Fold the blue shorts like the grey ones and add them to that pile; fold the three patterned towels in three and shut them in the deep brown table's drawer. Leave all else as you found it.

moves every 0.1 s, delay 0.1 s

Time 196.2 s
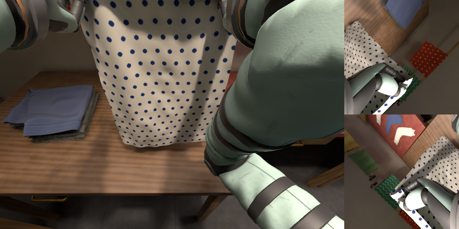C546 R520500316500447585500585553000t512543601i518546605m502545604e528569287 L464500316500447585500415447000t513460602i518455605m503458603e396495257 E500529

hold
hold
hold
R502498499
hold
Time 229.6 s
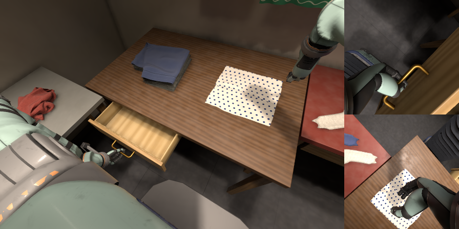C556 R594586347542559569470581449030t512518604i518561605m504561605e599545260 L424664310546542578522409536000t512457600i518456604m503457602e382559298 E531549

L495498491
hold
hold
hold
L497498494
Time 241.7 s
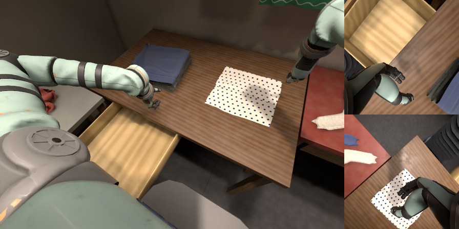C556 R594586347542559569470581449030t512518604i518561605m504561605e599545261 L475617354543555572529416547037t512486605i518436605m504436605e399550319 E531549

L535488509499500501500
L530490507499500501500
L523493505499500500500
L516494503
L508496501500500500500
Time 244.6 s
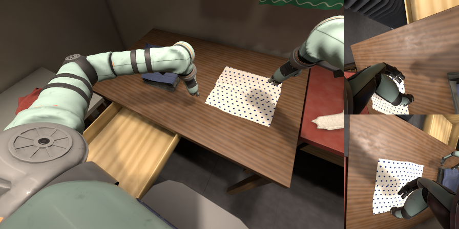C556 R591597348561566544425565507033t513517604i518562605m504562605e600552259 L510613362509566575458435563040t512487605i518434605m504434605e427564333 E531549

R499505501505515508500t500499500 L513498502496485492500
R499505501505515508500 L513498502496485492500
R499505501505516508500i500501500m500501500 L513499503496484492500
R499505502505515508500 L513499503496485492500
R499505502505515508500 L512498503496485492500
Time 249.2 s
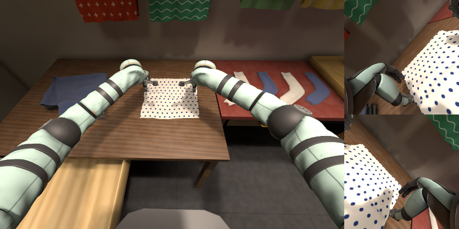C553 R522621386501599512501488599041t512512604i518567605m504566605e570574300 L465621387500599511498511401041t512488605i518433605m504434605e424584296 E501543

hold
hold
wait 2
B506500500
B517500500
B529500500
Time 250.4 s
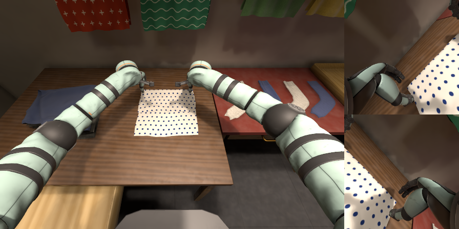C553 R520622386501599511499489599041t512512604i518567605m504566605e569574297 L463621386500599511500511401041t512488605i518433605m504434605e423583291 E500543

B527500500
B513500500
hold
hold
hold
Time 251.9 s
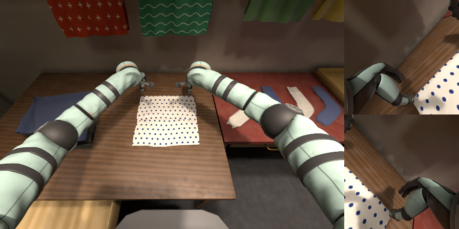C553 R520623387501600510499490600041t512513604i518567605m504566605e568574301 L463623387500599510500510401041t512488605i518433605m504434605e424584295 E500543

R499515500497500500500t501506500i500496500m500497500 L500515501496499500500t501493499i500504499m500503499
R500516500496500501500t501514498i500491499m500495499 L500515500497499500500t501488498i500509499m500505499
R500516500496500501500t500503500i500498500m500499500 L500516500497500500500t500498500i500501500m500501500
R500515500497500500500t500497500i500501500 L500516499497500500500t500504501
R500513499 L500513499497500501500t499507501
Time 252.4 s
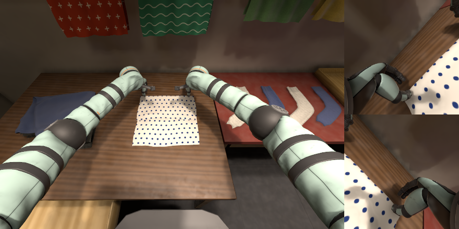C553 R519633388500600502499498600026t513522604i518560605m504562605e560576301 L463633387500600503500503400027t513478604i518440605m504438605e429584296 E500543

R500511498499500500500 L500511499
R500508497499500500500 L501508498
R501504498 L500505498500500500500
R500501498
L500501498
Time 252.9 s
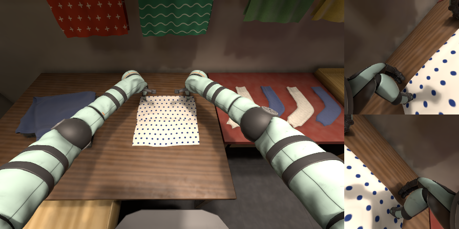C552 R519638388500600500499500600034t513516604i518563605m504563605e555577301 L463638388500600500500500400034t512484604i518437605m504437605e433584297 E500543

Rt500498501
hold
Rt500501501i500498500m500498500 Lt500499500i500502500m500502500
R501501497t501506499i500496499m500497499 L500501497t501494500i500503500
R501501496t500502500i500498500m500498500 Lt500497500i500501500
R501501496t501505499i500498500m500498500 L499501497t501496500i500502500m500501500
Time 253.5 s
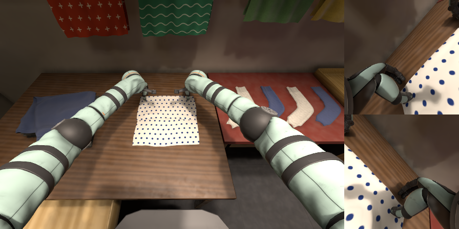C552 R519638388500600500499500600030t512519604i518560605m504561605e555577301 L463638388500600500500500400030t512482604i518439605m504438605e433584297 E500543

R501501496t501515497i499492499m500496499 L500501497t501486497i500509499m500505499
R501501496t500502500i500496500m500496500 L500501496t500497500i500504500m500505500
R501500496t500504500i500497500m500498500 L499501496t501492498i500505499m500503499
Rt501512497i500492498m500494499 L499500496t500503501i500500501m500501500
R501500496t500499501i500497500m500497500 Lt500500501i500503500m500504500
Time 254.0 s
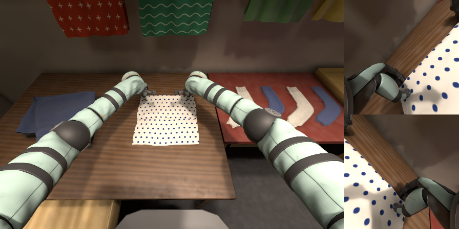C553 R519638387500600500499500600017t513527603i518556605m504557605e557578301 L463638386500600500500500400017t513473603i518445605m504443605e431585296 E500543

R501500495t500498502i500498501m500496501 L500499496
R500499496t500501500i500499500m500499500 L500500495i500504500
R500499496t502515494i499488496m500494498 L500500496t500500501i500504500m500504500
R501500495t504528485i499479491m500489495 L500500496t500498499i500503499m500502499
R501499496t504527485i499480491 L500500496t502484494i499511495m500506497
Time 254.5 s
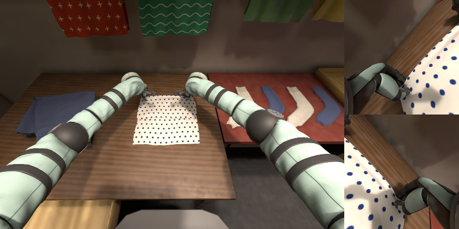C553 R519639385500600500499500600001t514536601i517548603m504551604e559578300 L463638385500600500500500400009t513470603i518449605m504448605e430586295 E500543

R501498496m500492497 L500500495t504473486i499519491m500510495
R500498495t503522487i499482491 L500499495t504472485i499519491m500511496
Rt503523487i498481491m501493498 L500498496m500507497
R500498497 Li502519491m500506497
Rt504523486i499479490m501493497 Lt504476486i501520491m500507497
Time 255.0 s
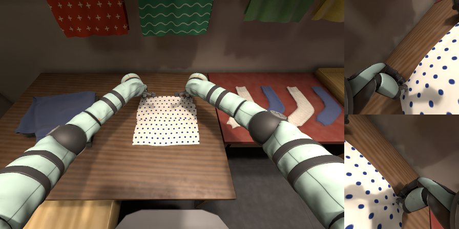C553 R519639384500600500499500600000t513540601i517548604m504546603e561579300 L463639383500600500500500400000t513463601i516452604m503454603e429587294 E500543

Rt504524485i499478489m500492496
Lt504475485i500521490m501508497
Lt504474485i500521490
L500498498m501508497
R500494495501500500500 L500494496501500500500i499522489
R500488492502500500500 L500488493502500500500t504474484i498522489m500509496
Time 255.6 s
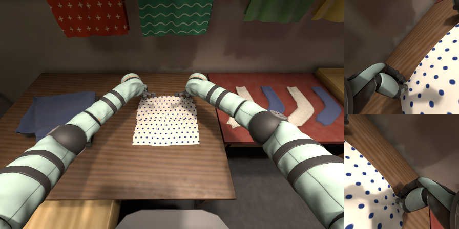C553 R519639384500600500499500600000t514540601i518548604m503546603e561579300 L463638383500600500500500400000t514462601i518453604m504455603e428587294 E500543

R501480488504500500500 L500480488504500500500
R501473483506500500500e526498497 L500474483506500500500t504473484
R500471480507500500500m501492496e526497497 L500471480507500500500i498523488m502508496
R500472479506500500500 L500472478506500500500e480504490
R500473477505500500500 L500473477506500500500m502509496e482503491
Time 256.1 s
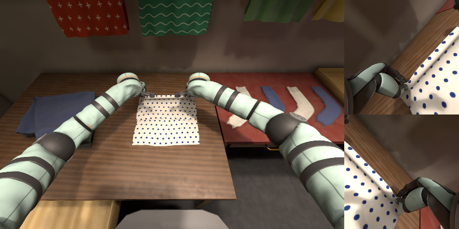C553 R519628377500600510499490600000t514539601i518548604m503546603e574579298 L463628377500600509500509400000t513462602i518453605m502456603e419591289 E500543

R500474476505500500500 L500474476506500500500t504472483
R500474475506500500500 L500474475505500500500
R501474475506500500500 L500474475505500500500i497523488
R501474475505500500500 L501474475506500500500
R500475475505500500500 L500474476506500500500i497524487
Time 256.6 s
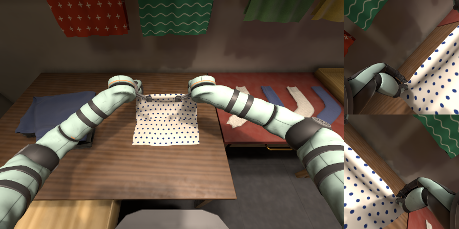C553 R519614365500598521499479598000t514539601i518547604m504546603e585579294 L463614364500598521500521402000t514462602i519453605m503456604e410594283 E500543

R500474477505500500500 L500474477505500500500t504471482m502510495
R500474478505501500500 L500474478505500500500
R500473480506501500500e505496499 L500473480505500500500e495499497
R500472482506500500500e504494501 L501472481505500500500e496497500
R500471483505500499500e502494502 L501471483506499500500
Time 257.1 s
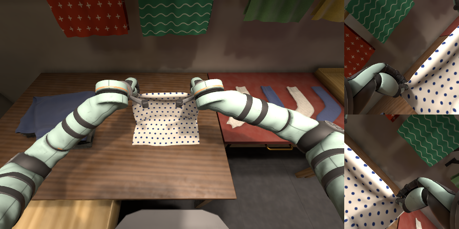C553 R520600353499595532500468595000t514539601i518547604m504546603e590579292 L463600353500595531500531405000t514462602i519453605m507457604e406595279 E500543

R500471485505500499500t504525485 L500470485506499500500
R499469486505500500500 L500469486505500500500
R500469486505500500500 L500469487505500501500
R500468487505500500500t504525484i498478489m500491496 L501469487505500501500
R500468488505500500500e497490506 L501468488505500500500e505493509
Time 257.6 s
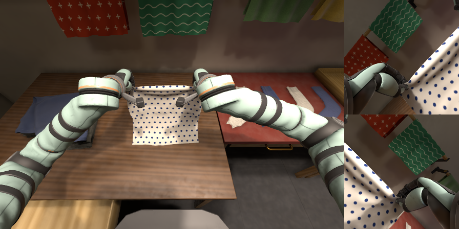C553 R520584345500591541499459591000t514540601i518548604m504546603e590576294 L463584345500591542501542409000t514462602i519453605m507457604e406594281 E500543

R500468489505500500500e496488506 L500467489505500500500e505491510
R500467489505500500500t504526484e495489506 L500467489505500500500e508492511
R500469490505500500500i498477488e494490506 L500469490505500500500e509492511
R500473492504501500500e494490506 L501473492504500500500e509492511
R500478495503501500500m502491495e495491505 L501478495503500500500
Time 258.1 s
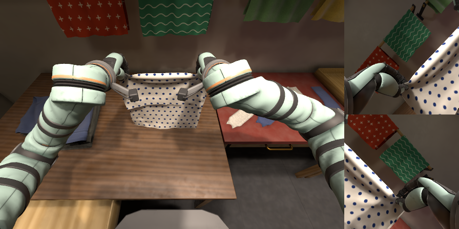C553 R520566340499587550499450587000t514539602i518547605m502545604e588571297 L463566340500587550500550413000t514463603i519453605m507457604e410591286 E500543

R500484496503500500500t504527483 L500484496
R500490497 L500491497501500500500
hold
Rm500490495
L500498499
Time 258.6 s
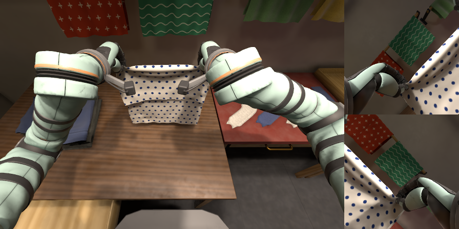C553 R520560339499585553500447585000t514540602i518547605m504545604e587568298 L464560338500585553500553415000t514463603i519453605m507457604e413588289 E500543

hold
hold
hold
hold
hold
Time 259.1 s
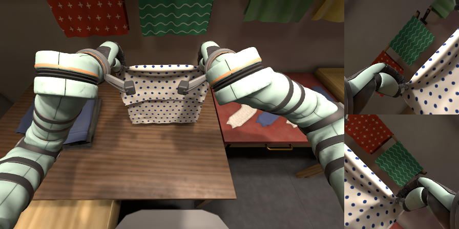C553 R520560339499585553500447585000t514540602i518547605m505545604e587568298 L464560339500585553500553415000t514463603i519453605m507457604e413588289 E500543

hold
hold
hold
hold
hold
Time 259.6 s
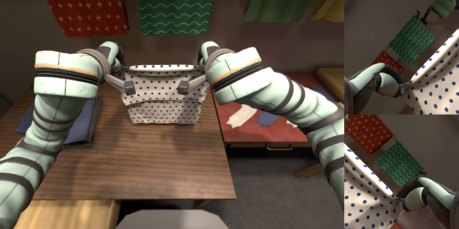C553 R520560339499585553500447585000t514540602i518547605m505545604e587568298 L464560339500585553500553415000t514463603i519453605m507457604e413588289 E500543

hold
hold
hold
hold
hold
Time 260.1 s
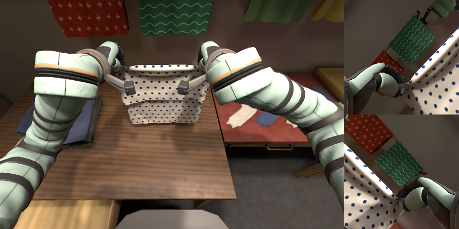C553 R520560339499585553500447585000t514540602i518547605m505545604e587568298 L464560339500585553500553415000t514463603i519453605m507457604e413588289 E500543

hold
hold
hold
hold
hold
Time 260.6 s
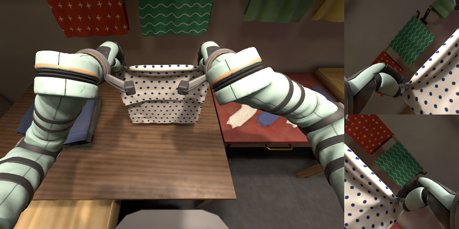C553 R520560339499585553500447585000t514540602i518547605m505545604e587568298 L464560339500585553500553415000t514463603i519453605m507457604e413588289 E500543

hold
hold
hold
Le485485502
Le470469503
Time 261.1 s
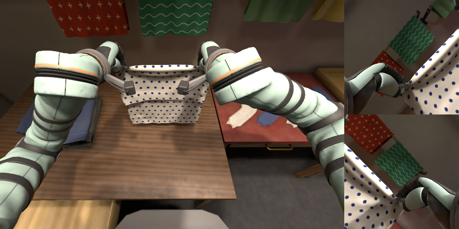C553 R520560339499585553500447585000t514540602i518547605m505545604e587568298 L464560339500585553500553415000t514463603i519453605m507457604e413588289 E500543

L500498498e467462502
L500498498500500500500e471459501
Le474458499
Le482469498
hold
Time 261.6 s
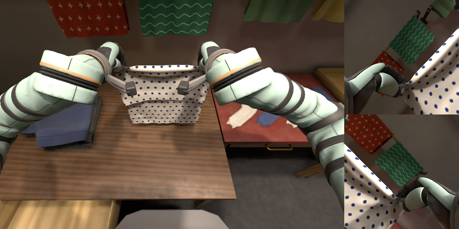C552 R520560339499585553500447585000t514540602i518547605m505545604e587568298 L463560339499585553501553415000t514463603i519454605m507457604e398568290 E500543

hold
hold
hold
hold
hold
hold
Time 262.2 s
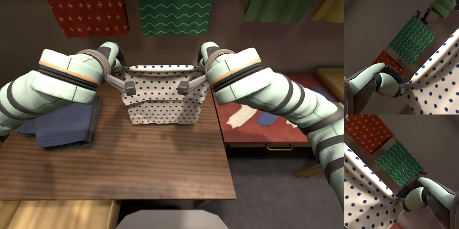C552 R520560339499585553500447585000t514540602i518547605m505545604e587568298 L464560339500585553501553415000t514463603i519454605m507457604e396565290 E500543

hold
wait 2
B495500500
B485500500
B475499501
B465499501
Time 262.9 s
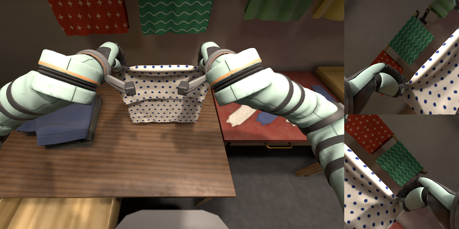C553 R520560338499585553500447585000t514540602i518547605m505545604e587568297 L464560338500585552500552415000t514463603i519454605m507457604e396565289 E500543

B456499501
B448499501
B443499501
B438498501
B435498501
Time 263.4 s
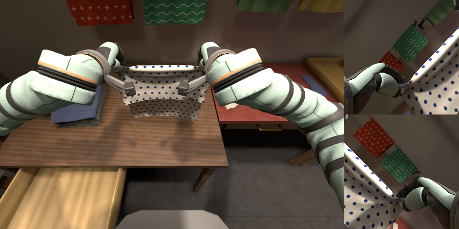C553 R520560339499585553500447585000t514540602i518547605m505545604e587568301 L464560338500585553501553415000t514463603i519454605m507457604e396565293 E500543

B434499501
B435499502
B437498502
B441498501
B448499501
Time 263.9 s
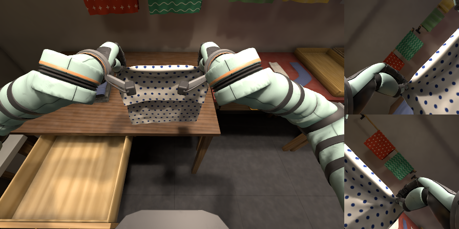C552 R520560339499585553500447585000t514540602i518547605m505545604e587568302 L464560339500585553501553415000t514463603i519454605m507457604e396565294 E500543

B455499501
B463499501
B473500500
B483500500
B493500500
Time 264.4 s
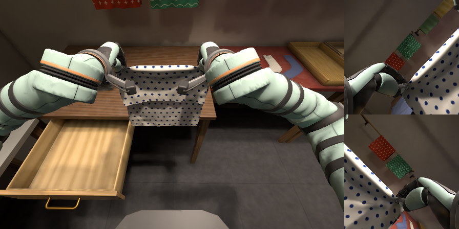C552 R520560340499585553500447585000t514540602i518547605m505545604e587568301 L464560340500585553500553415000t514463603i519454605m507457604e396565292 E500543

B498505501
B497514503
B494524504
B491533505
B488542507
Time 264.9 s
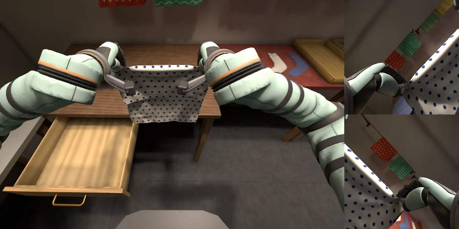C553 R519560339499585553500447585000t514540602i518547605m505545604e587568298 L463560338499585553500553415000t514463603i519454605m507457604e396565289 E500543

B486549509
B485555510
B484559510
B482562510
B482564511
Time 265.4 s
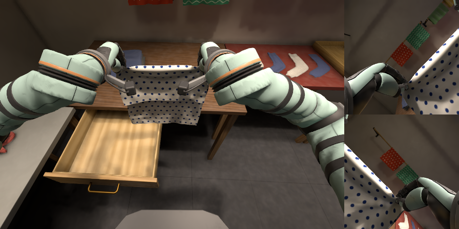C553 R520560339499585553500447585000t514540602i518547605m505545604e590568298 L463560339500585553500553415000t514463603i519454605m507457604e399565291 E500543

B482564511
B482562511
B484558510
B486552509
R503499500500500500500 B487546508
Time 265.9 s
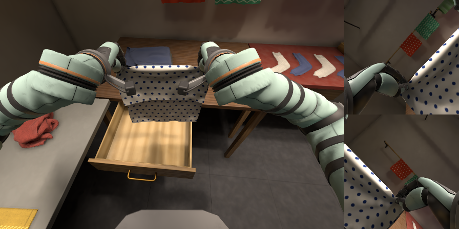C552 R520560339500585553500447585000t514540602i518547605m505545604e591568299 L464560339500585553501553415000t514463603i519454605m507457604e400565291 E500543

B489538507
B492530505
B494520503
B497510502
hold
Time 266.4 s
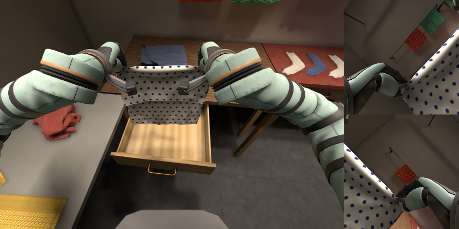C552 R520560339500585553499447585000t514540602i518547605m505545604e589568299 L464560339500585553501553415000t515463603i519454605m507457604e398565291 E500543

hold
hold
hold
hold
hold
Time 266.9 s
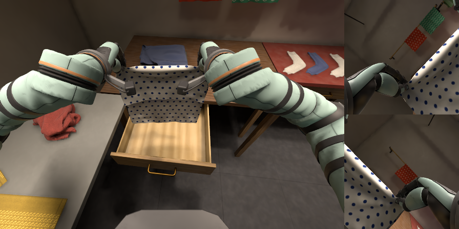C552 R519560339500585553500447585000t514540602i518547605m505545604e586568298 L463560339500585553500553415000t515463603i519454605m507457604e396565289 E500543

hold
hold
hold
E500505
E500517
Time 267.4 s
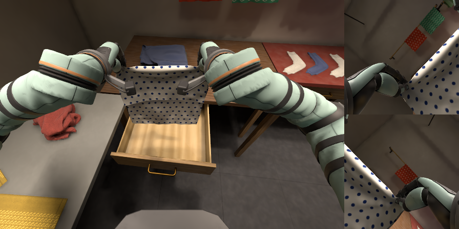C553 R519560339500585553500447585000t514540602i518547605m505545604e587568298 L464560339500585553500553415000t515463603i519454605m507457604e396565290 E500543

E500525
E500521
hold
hold
hold
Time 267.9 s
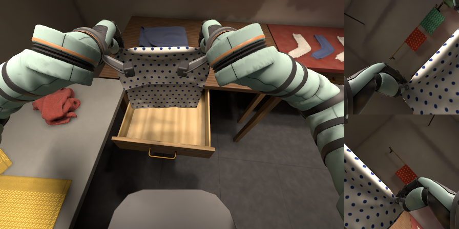C558 R519558340500585553500447585000t514540602i518547605m505545604e587566300 L464558340500585553501553415000t515463603i519454605m507457604e396564291 E500548

hold
hold
hold
hold
hold
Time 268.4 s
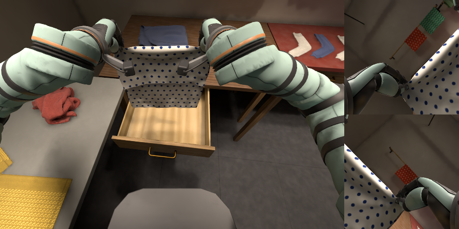C558 R519558340500585553500447585000t514540602i518547605m505545604e587566300 L464558340500585553501553415000t515463603i519454605m507457604e396564291 E500549

hold
hold
hold
hold
hold
